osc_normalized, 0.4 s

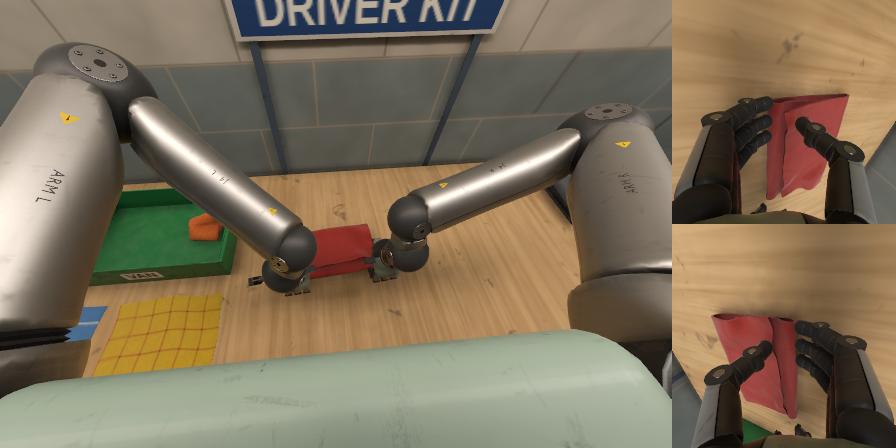R 394 -149 63, 36 3 -93, -93 -10 -36, 25, tips 0 -22 145, 23 21 147, 0 21 146, -23 21 147. L 379 80 63, 37 4 -93, 92 8 37, 26, tips 0 22 145, 23 -21 147, 0 -21 146, -23 -21 146. Base. Head -5 55. Camera 126 -7 653, 57 -5 -82, -9 -100 0

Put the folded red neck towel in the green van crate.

[0.014, -0.081, 0.187, -0.021, 0.249, 0.001, 0.45, 0.000, -0.016, 0.000, 0.000, 0.022, 0.000, 0.000, 0.019, 0.000, 0.000, 0.019, 0.000, 0.007, 0.069, 0.182, -0.028, 0.246, 0.013, 0.41, 0.000, 0.023, 0.000, 0.000, -0.025, 0.000, 0.000, -0.023, 0.000, 0.000, -0.025, 0.000, 0.000, 0.000, 0.000, 0.000, 0.000]
